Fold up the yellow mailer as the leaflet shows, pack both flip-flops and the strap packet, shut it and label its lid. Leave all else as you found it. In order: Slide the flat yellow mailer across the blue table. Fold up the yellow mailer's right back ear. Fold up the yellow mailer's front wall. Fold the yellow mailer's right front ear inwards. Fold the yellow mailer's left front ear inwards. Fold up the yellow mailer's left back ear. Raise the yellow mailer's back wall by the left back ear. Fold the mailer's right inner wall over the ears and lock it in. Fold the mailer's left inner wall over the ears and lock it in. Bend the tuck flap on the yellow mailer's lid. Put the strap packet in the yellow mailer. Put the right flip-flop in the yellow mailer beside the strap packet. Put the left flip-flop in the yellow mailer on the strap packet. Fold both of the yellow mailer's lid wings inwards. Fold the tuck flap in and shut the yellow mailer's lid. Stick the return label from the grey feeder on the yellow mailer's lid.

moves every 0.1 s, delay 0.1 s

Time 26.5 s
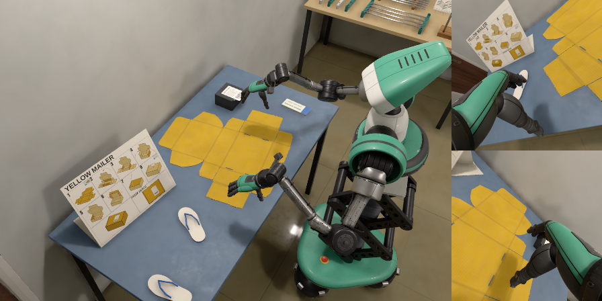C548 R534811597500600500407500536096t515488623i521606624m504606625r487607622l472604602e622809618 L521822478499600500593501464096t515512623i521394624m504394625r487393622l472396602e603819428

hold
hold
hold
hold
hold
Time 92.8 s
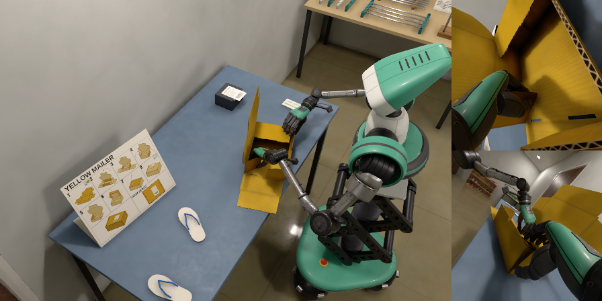C548 R582852595463580453451440437063t515508624i522585626m504587625r488586621l473588609e691821632 L538864550460592498509502400000t519456623i519444626m505449624r488454621l473451609e597835456

R487501507499488500500i499500500
R483501506500488500500
R478501505501489499500
R474501504501489499500m499497500 Lt500475487i500519492m500507497r500501500
R473501504501489499500
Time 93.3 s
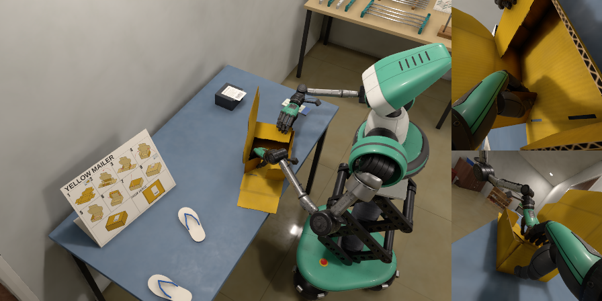C548 R573852598474580446466440428062t515508624i521586625m504585625r488586621l473588609e672825632 L538864550460592498509502400000t518456623i518444626m505448624r488454621l473451609e597835456

R463502505502486499500
R452502506504484498500 Lr500500499
R462501503504488498500
R483500501
Lr500502499
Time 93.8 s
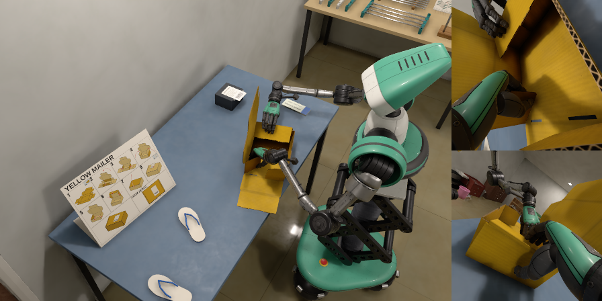C548 R557852599487582445481443420062t515508624i521586625m504584625r488586621l473588609e644821627 L538864551460592498509502400000t518456622i516444626m504448624r488453621l473451609e597835456

Rm500499500
hold
Rt500502500i500499500r500498500l500499500
R497502499503500499500t500505500i500495500m500499500r500495500l500496500 L499506498
R496503496507500498500t500505500r500495500l500496500 L499504499
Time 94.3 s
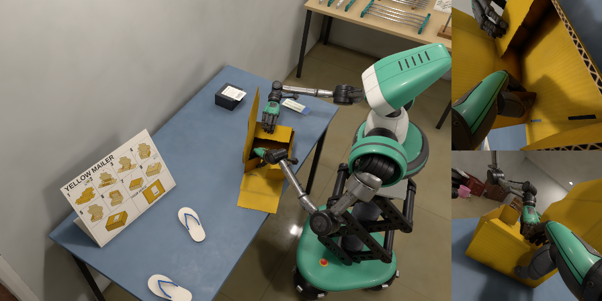C548 R557852599487584447481446418058t515511624i521584625m504585625r488583621l473585610e644821627 L538864550460592497509501400000t518456622i516444626m504448624r487454621l473451609e597835456

R495503495508500498500t500505500i500501500r500495500l500496500e499495505 L498502500
R496504497508500498500t500504500r500495500l500496500e499495504 L498500500500500500500
R496504499507500498500t500504500r500499500l500496500e498496502 L499499500t500476488i503520492m500508496r501501500
R497504499506501499500t500504500r500501500l500497500
R498504499506501498500l500496500
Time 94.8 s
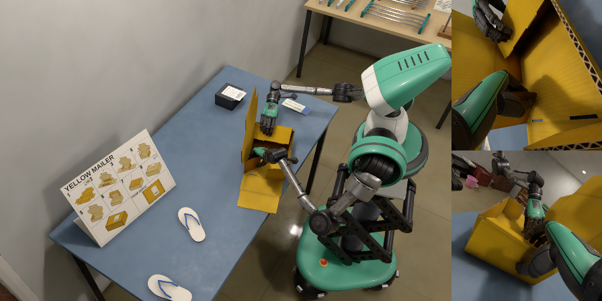C548 R556854598489590458479456413054t515516624i521586625m504584625r488580621l473580609e644819629 L538864550460592497509501400000t519456623i520444626m503449624r488453621l473451609e597835456

R499504499507500498500t500506500i500496500m500498500r500499500l500502500
R500503500506501503500 Lt498474487i498519492m501506497
R502503501505504509500i500496500m500496500r500498500l500502500
R503503502504505512500t500504499i500496500m500495500r500498500l500498500
R503503502504505513500t500504499i500495500m500495499r500499500 Lt499476488i504520491m501508496
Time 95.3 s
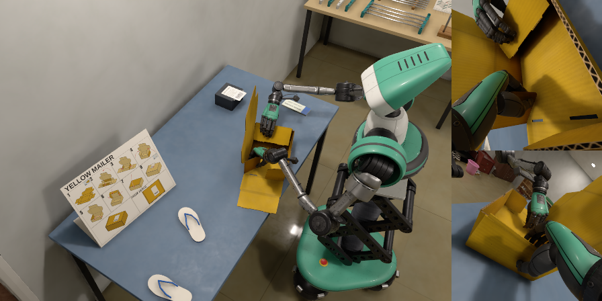C548 R556855598477592468479464409045t516522624i521583626m504582626r488579621l473580610e650820631 L538864551460592497509501400000t517455623i516443626m503448624r488453621l473451609e597835456

R503503502504505513500i500494499m500495499l500498500
R503503503504506512500r500499500
R503503503504505512500t499502500i500494500m500496500l500498500
R503503503504505513500t500503500i500496500m500497500
R503503503504505513500t500503500i500496500
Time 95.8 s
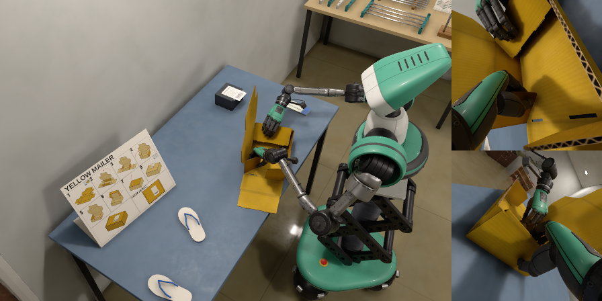C548 R556856600454586479478466409039t515526624i521581625m504579625r488578621l473577610e662823632 L538864551460592497509501400000t517456623i516444626m503448624r488453621l473451609e597835456

R503504504505505512500t500504500i500495500m500497500r500499500l499498500
R503504503505505512500t500504499i500494499m500496499
R502503502504504511500t500505499i500493499l500498500
Rt500505499i500492499m501495499r500499500l500498500
Rt500505499i500492500
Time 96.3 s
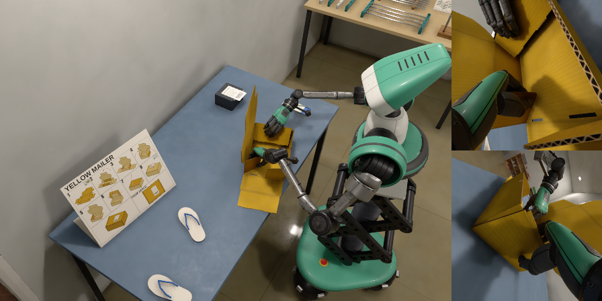C548 R557857600439578487478468408032t515531623i521579625m504577625r488577621l472575610e671825631 L538864551460592498509501400000t517456623i516444626m503448624r488453621l473451609e597835456

Rt501506499i500491500m500495500r500498500
R500500500t501507498i499491499m500495499l500498500 L500500500500500500500
Rt501508498i499490499m500494499r500498500 Lm502509495
Rt501510497i499490498m500494498r500498500l500498500
Rt501512497i500490499m500494499r500498500
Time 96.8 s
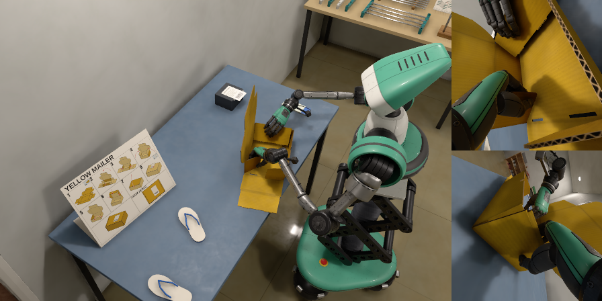C548 R557857600439579487478468408028t515532623i521576625m504574625r488574621l472572610e671825631 L538863551460592498509501400000t518456623i516444626m504448625r488453621l473451609e597835456

Rt502513496i500489498r500498500
Rt502514496m500494499r500498500l500499500
Rt502515495i499488498m500493498r500497500l500498500
Rt502516495i499488498
Rt502517494i499487497m500492498r500497499
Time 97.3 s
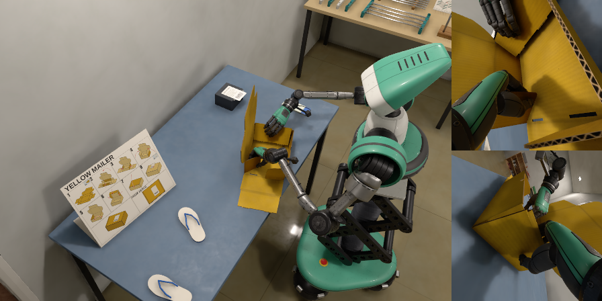C548 R557857600440579487478468408026t515533623i521574625m504573625r488572622l472570610e671825631 L538863551460592498509501400000t518456623i516444626m504448625r488453621l473451609e597835456

Rt503519493i500487497
R500500501500500501500t503520493i500486497m500492498
R501501501500501503500t503521492r500498500
R502501500502502506500t503521492i499485497m500491498l500499500 L500501499501499500500
R502502499503503509500t504521491m501490497r500497500
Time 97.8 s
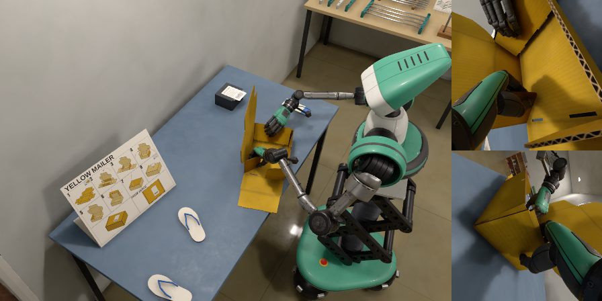C548 R557858601436576489478469408023t515535622i522573625m504573626r488571622l472570610e673826631 L538863551460592498509502400000t518456623i516444626m504448625r488453621l473451609e597835456

R502503499502503508500t504522491i499484496r500496499
R501504499501502505500t504522491i499484496m500490497r500495499l500499500
R500505500l500497499 Lt498476487i503520491m500510494r500501500
R500507499t505521492i499487497
R500508499r500495499 Li501519492
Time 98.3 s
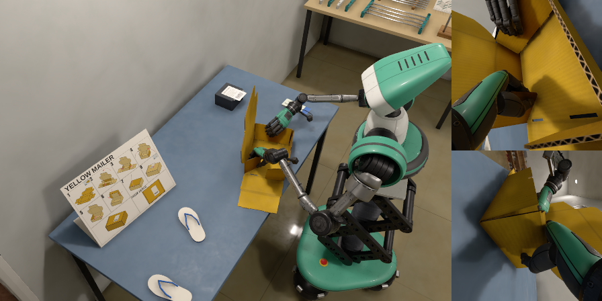C548 R557859601430571493478469407017t514537621i521569625m503569625r487570621l472569609e677827629 L538863550460592498510502400000t520457623i525444626m502450623r488453621l473451609e597835456

R500510499500500501500 Lt495474487i496514495m502506497r500501499
Li494511495r500500499
Rt505521491i500488496l501498500
R499510499 Li497516493m501507496r500502499
Li498519492m501509495
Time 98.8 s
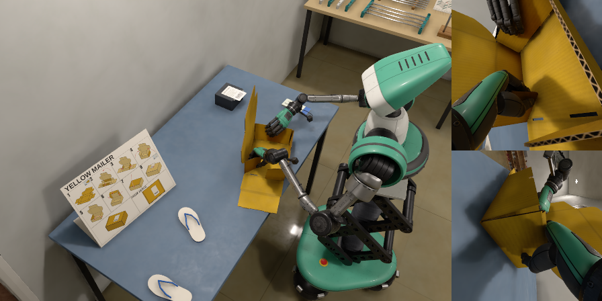C548 R557859601430571494478470407014t513538621i521567624m503568625r487569622l472570609e677827629 L538863550460592498510502400000t519456623i521443626m503449624r488453621l473451609e597835456

hold
hold
R500511499 Li501520492
R500513498
R500515498502499500500 L500502501500500500500
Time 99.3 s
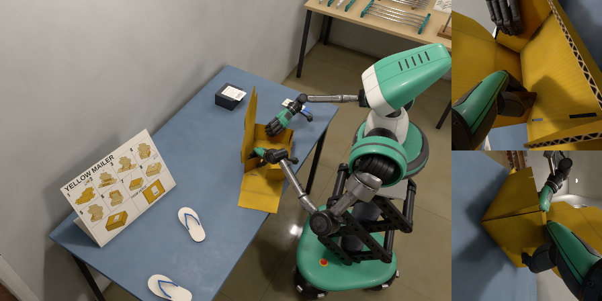C548 R557859601430571494477470408013t513539621i521566624m503568625r487569622l472570609e677827629 L538863550460592498509502400000t517455623i516443626m502449624r487453621l473451609e597835456

R499517498505499500500t505519492i499490497l501498500 L499501501t497476488i504521491r501501499
R499518497507499500500
R499519496508499499500
R499520495509499499500t505516494i500495499
R499519495509499500500t505516494i500495499m501496499r500498500
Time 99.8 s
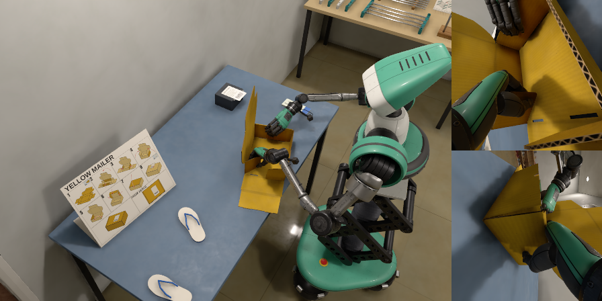C548 R558860602433574503476482405005t512543620i521561623m504564623r487567621l472570609e675825632 L538863551460591498509502400000t517456623i516444626m502449624r488453621l473451609e597835456

R499519494508499500500t505514495m501497499
R499520494508499500500t505512496i500495499
R499520494507499501500t505510497i500497500m500498500l500499500
Rt505509497m500499500r500498500l500499500 Lt497476487m503510494
Rt506509498i500499500
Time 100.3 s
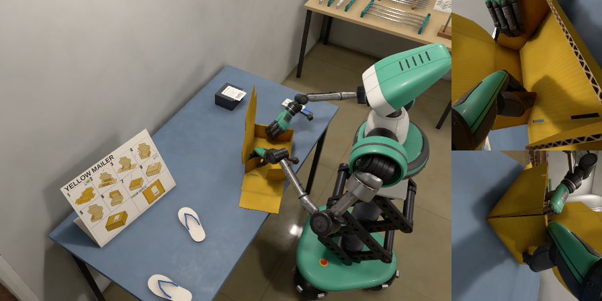C548 R558860601434575508476490403005t511541621i521560624m504562624r487564621l473568609e674824633 L539863550460592498509502400000t517456623i516444626m503449624r488453621l473451609e597835456

Rt505507498i500501500m500501500l500499500
Rt505506499
Rt505506498
Rt506515494i500496499m500498500r500498500l500499500
Rt506521491i500493498m500496499r500497499l500498500
Rt506523490i499491497m500495499
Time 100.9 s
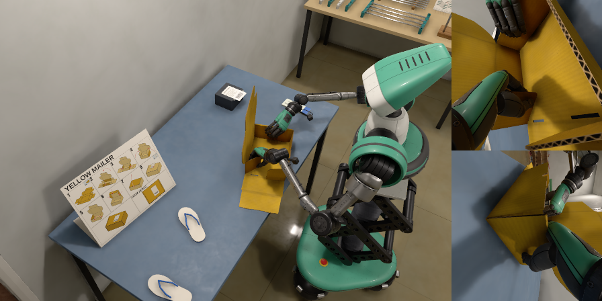C548 R558861601435575508477490403005t512540622i521559623m504562623r487563621l473567609e674824633 L539863550460592498509502400000t518456623i517444626m506448624r488453620l473451609e597835456

Rm500495499r501497499l500498500
Rl500498500
Rt507523490
Rl500498500
hold
Rt506520492i500493498m500497499r500498500
R499512498498500504500t502508497i500497499m500499499r500499500l500499500
R499507498493500505500t500499500i500501500m500501500r500501500l500501500
R499503499490500506500m500501500
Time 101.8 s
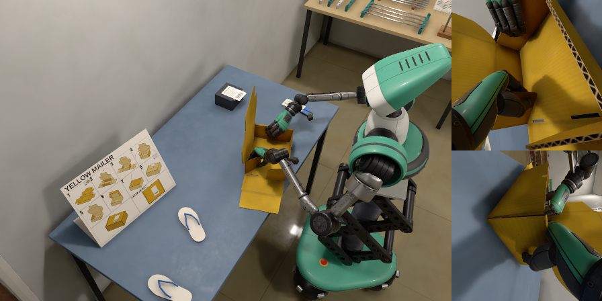C548 R558860601434575505476485404007t511538622i520559623m504561624r488563621l472565610e675824632 L538863551460592498509502400000t518456623i517444626m506448624r488453620l473451609e597835456

R499500500488499506500t501502499i500501500m500500501
R499500502490499506500i500499500m500498500r500499500
R499501502493500505500t504497501i501506502m500501501r500500501l500499500
R500505501496500503500t504499501r500497500
R500509500t503504500i500503501m500501501r500496500
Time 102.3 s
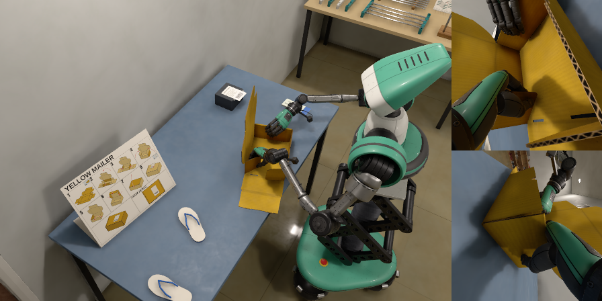C548 R557860600430571494477470407014t513533624i521563624m504561625r488563622l473567610e677827629 L538863551460592498509502400000t518456623i517444626m506448624r488453620l473451609e597835456

R500512501502499501500t502506499i500499500m500499500
R500514501505499500500r500499500
R500516500507499499500t502504499r500498499e499497503 Lt496475487i503519491m499512493
R500517499509499499500t502502499i500501500
R500517499509499499500t502501500m500501500r500499500l500498499
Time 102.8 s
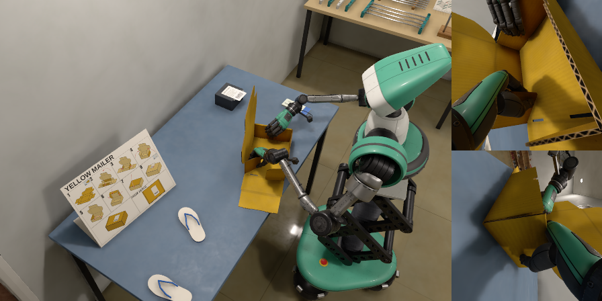C548 R557860600432573500477478405013t513534624i521563625m504561625r488561622l472566610e675825632 L538863550460592498509502400000t518456623i516445625m506448624r488453621l473451609e597835456

R500516499509499500500t502500500
R500515499508499501500t502502500
R499515499508500501500t501503500r500499500
R499515499506500502500t501503499i500499500
Rm500499500
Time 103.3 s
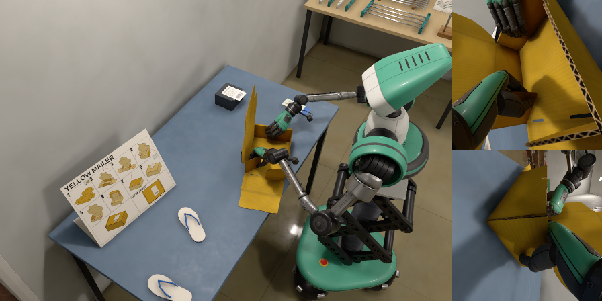C548 R557861600435576508476490403013t515535624i521564625m504562625r488560622l473564609e674823633 L538863550460592498509502400000t518456623i517444625m506448624r488453621l473451609e597835456

Rt501501500r500499500
hold
Rt501503500
Rt501511497i500495499m500498499r500498499
Rt503522492i500490497m500495498r500496499
Rt504528487i499487495m500493497r500496498l500499500
hold
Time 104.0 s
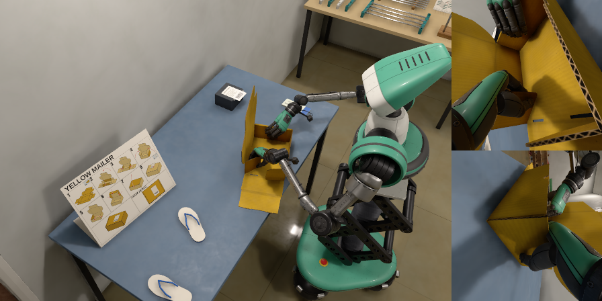C548 R557861601435576508476490403005t515537624i521557623m504558624r487560622l473564609e674823633 L538863550460592498509502400000t518456623i517444625m506448624r488453620l473451609e597835456

R500514499502499503500t504527487i500491497m500494498
hold
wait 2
R500509499500500504500
R500503499
R500499499499499504500r501496499
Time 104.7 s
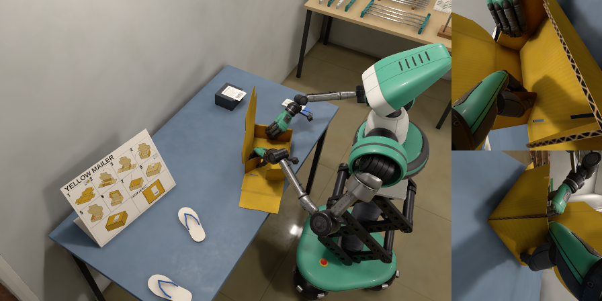C548 R558861601436576508476490403004t515538623i521556623m504558624r487560621l473563609e674823633 L538863551460592498509502400000t518456623i517444625m506448624r488453620l473451609e597835456

R500496499498499504500
R500494499
R499493499500500504500t503527487
R499493499
R500495500r500495498l500499500
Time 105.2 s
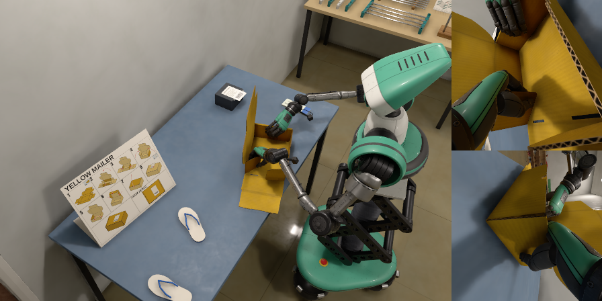C548 R557859600434575508476489403005t515537623i521556623m504558624r488560622l473563609e674823634 L538863551460592498510502400000t518456623i517444625m506449624r488454620l473451609e597835456

R500496500
R500497500i499492497
hold
hold
R500503500
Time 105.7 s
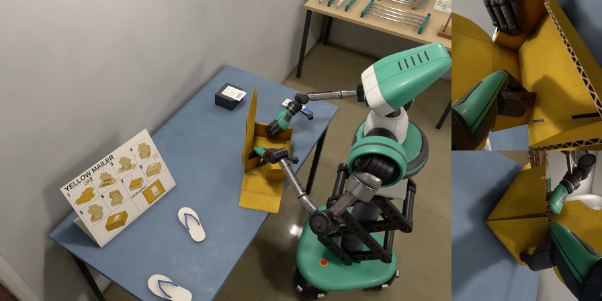C548 R557858601434575508476489404005t515537624i521556624m504558624r488560622l473563609e674822634 L538863551460592498509502400000t518456623i517444625m506449624r488454620l473451609e597835456

R500508500
R500511499
R501510498
R501511498 Lt497474487
R501513498502499501500
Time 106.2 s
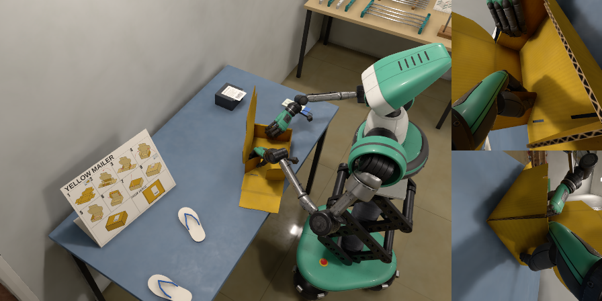C548 R557861601434575507476488404005t515537623i521556624m504558624r488560622l473563609e674823633 L538864551460592498509502400000t518456623i517444625m506448624r488454620l473451609e597835456

R501513499i499492496
R501514498503499502500l500499500
hold
hold
Rl500499500
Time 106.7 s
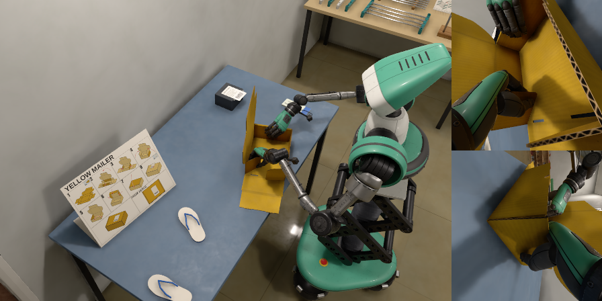C548 R557861601435576508477491403004t515538623i520556623m504558624r487560622l473562609e673823633 L538863550460592498509502400000t518456623i517444625m506448624r488454620l473451609e597835456

hold
R501514499t503521491i500494497m500496498r500497499
R501514499500500503500t501507497i500498499m500498499r500499500
R501515499499500504500t500499500i500501500m500501500r500501500l500501500
R501515499499500504500l500502500
R501516500499500503500
R501516500l500499500
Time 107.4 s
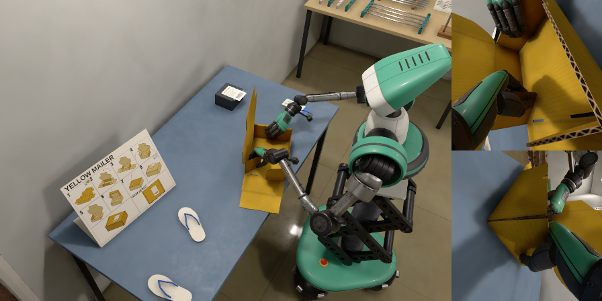C548 R557861600435576506476487404008t514535624i521557623m504559624r487561622l473564609e674823633 L538863550460592498509502400000t518456623i517444625m506448624r488454620l473451609e597835456

Ri500499500l500499500
Ri500498500
Rt501503499i500497500
Rt501500499i500501500m500503500r500504500l500503500 Lt498480490i503516494m499509495
Rt501490500i500510501m500509501r500509500l500509500 Lt499493497i501505498m499503498
Rt502485500i500517502m500511501r500509500l500510500 Lt500501500i499500500m501499500r500499500l500499500
R501515500502499504500t501488501i500513502m500509501r500508500l500508500 Lt499501500i498499499r500498500l500498500
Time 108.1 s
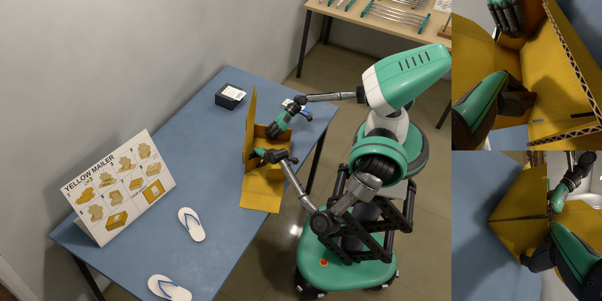C548 R557861600435576506476487404019t515529624i521562624m504565625r487567622l473569609e674823633 L538863550460592498509502400000t518457623i518443626m504448624r488454620l473451609e597835456

Rt500495501i500506501r500504500 Lt499502500i499499499m501498500r500498500l500497500
Lt499502500i499498500m500498500r500497500l500497500
Lt499506500i499494500m500495500r500492500l500494500
Lt497515501i500490500m500493500r500484501l499485500
Lt497522501i502489500m500489501r500481501l499481500
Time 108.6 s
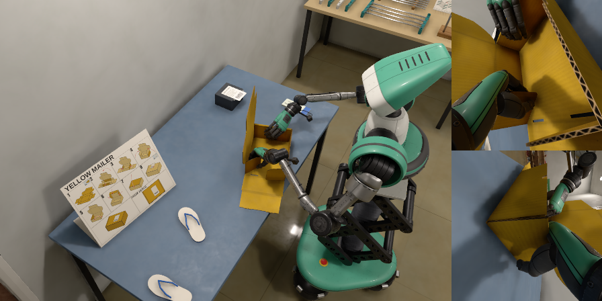C548 R557861600435576506476487404035t515521625i521572625m504572625r487572622l473574609e674823633 L538863550460592498509502400011t517465624i517438625m505441624r488443620l473441609e597835456

Lt497521500i502490500m499492500
L499501501t499508500m499491500r499491500l500492500
Lt500499500i501498500
R501514500 Lt500495500i502500500
R500503501501498504500 Lt500495500i502500500
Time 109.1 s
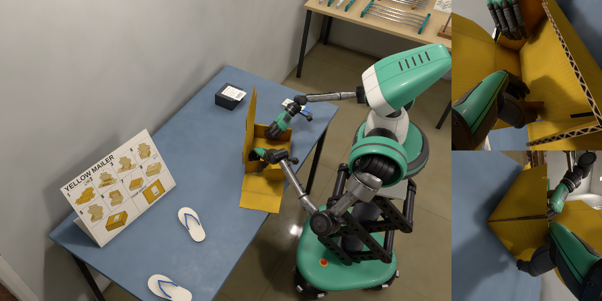C548 R557861600435576506476487404035t515521625i521572625m504572625r487572622l473574609e674823633 L538864550460592498509502400038t515481624i519428625m504429625r487428621l473426610e597835456

R498490501500496504500 L500500499
R497475501500496500500 L507493488499503498500t500497500
R498464500500497495500 L513484477499507497500t500499500
R500463499501498488500 L510471479499507499500t500501500
R499467498501499483500 L504461487499507499500t500501500
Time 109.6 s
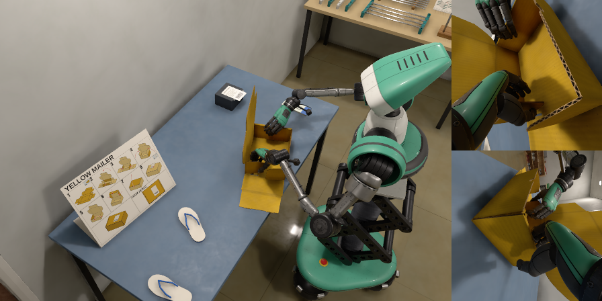C548 R556850601439579502481488403035t515521625i521572625m504572625r487572622l473574609e668819636 L542859545462592499503501400034t515477624i521428625m504428625r487427621l473426610e597832449

R498474499500499481500 L501457492500507497500
R497482498499499481500 L499459493501507494500
R498488494499499481500 L499469492503506489500
R499491490500499481500 L499479491504505485500
R500493485500499481500 L499485491505504483500
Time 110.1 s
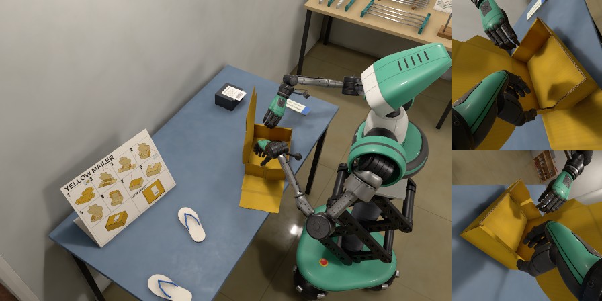C548 R557840598469595501480494402035t515521625i521572625m504572625r487572622l473574609e651814636 L543840540473596506492504400035t515478624i521428625m504428625r487427621l473426610e589826447

R500495481499500481500 L499487491506504483500
R499497475499500483500 L499490489508504484500
R498501468499500486500 L500492485510503485500
R498513464500500492500 L502496478513501490500
R497526465500500497500 L504499471516498495500
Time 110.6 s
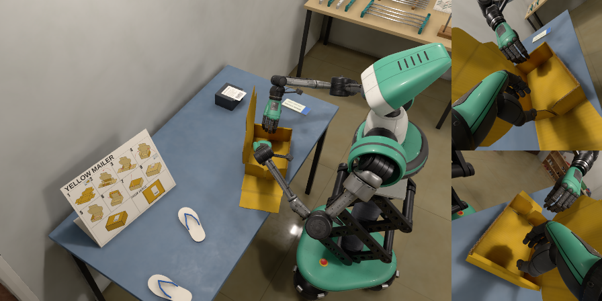C548 R557839585499600499480499402035t515521625i521572625m504572625r487572622l473574609e636813629 L544834535501598522489522403035t515478624i521428625m504428625r487427621l473426610e591826444

R498537476 L505502467517496498500e539513475
R499541489 L505504464517495499500
R500542498 L503507462517494499500
R500538500 L501510459516493499500
R500529500 L496514456515492499500
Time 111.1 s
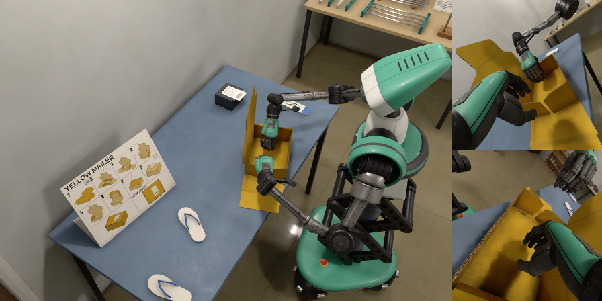C548 R557859577500600500480500402035t515521625i521572625m504572625r487572622l473574609e638820624 L546835517500586552497551414035t515478624i521428625m504428625r487427621l473426610e614832434

R501519500 L492519453514492499500
R500514500 L490523455512493500500
R500513500 L489527461509494500500
R501512501 L491532473506495500500
R501512501t499502500 L493536485503497500500
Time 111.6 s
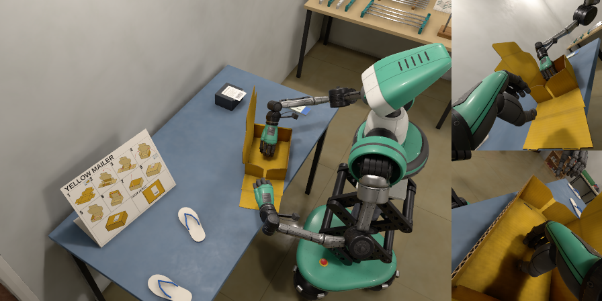C548 R557866577499600500479500402036t516520625i521571625m504571625r487572622l473574609e638821622 L541847494491571570508570429035t515478624i521428625m504428625r487427621l473426610e626836437

Ri501501500 L496536495
L498532501
L499520502
R501512501t498503500
Rm501501500
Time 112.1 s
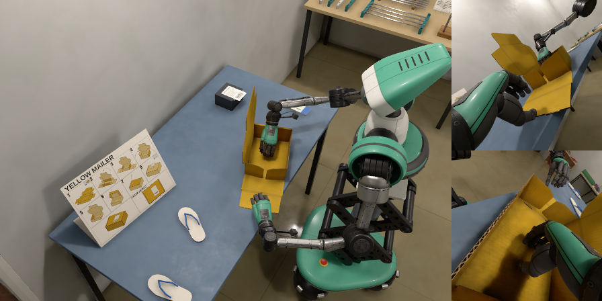C548 R556866577499600500479500402036t516520625i521572625m504571625r487572622l473574609e638821622 L540859493491571570508571430035t515478624i521428625m504428625r487427621l473426610e626838440

Rt498504499
hold
hold
Rt499505499i500499500m499500500 L498507502
Rt499509499i500497500m499498500 L497513503
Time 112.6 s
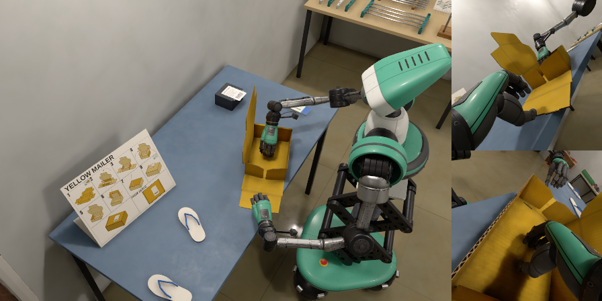C548 R556866577499600500479500402037t516520624i521572625m505572625r487572622l473574609e638821622 L540860493491571570508571430035t515478624i521428625m504428625r487427621l473426610e626838440

Rt500513498i500495499m500497499 L498510505
Rt500514498 L500504507
Rt500513498m500499500 L501503509
Rt500509499 L501503509
Rt500505499i500497500 L501504508t501501500
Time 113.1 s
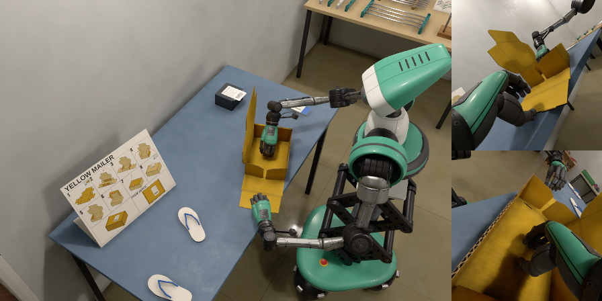C548 R556866576499600500479500402027t516527623i521570624m504569624r487572622l473574609e638821622 L540862495490571570508570429035t514478624i521428625m504428625r487427621l473426610e626839441

Rt500502500m500501500 L500503507t502501501
Rt500500501i500499501m500502501 L500498507
Rt500499501i500500501 L500492507
Rt500498501i500501501 L500486507t504497500
L500480507501501500500t505493500
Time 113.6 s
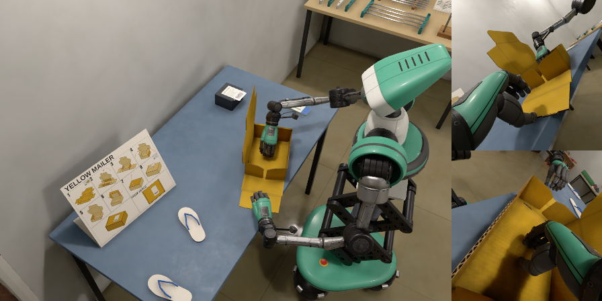C548 R556866576499600499480499402027t516527623i521569625m504570625r487572622l473574609e638821622 L540859496491572569508570429043t512486625i521428625m504428625r487427621l473426610e626839441

Rt499497501 L501475511501503500500t505490499
L502473516502504500500t505487499
Rt499496501i500502501m500502501 L504475522502504499500t506485499
L505479527501504499500t506483498
L506486532501504499500t507483498
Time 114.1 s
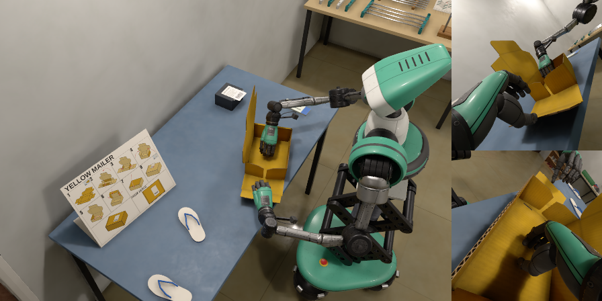C548 R556866576499600500479500402028t515525624i521567625m504570625r487572622l473574609e638821622 L542845503494572570504570428039t513482625i521428625m504428625r487427621l473426610e623838439

Rm500502500 L506494535502504499500t506486498
L506501534502505499500
L506507533501505500500t503501501e494503509
L505510532501503500500t502505501
L505511530t500506502
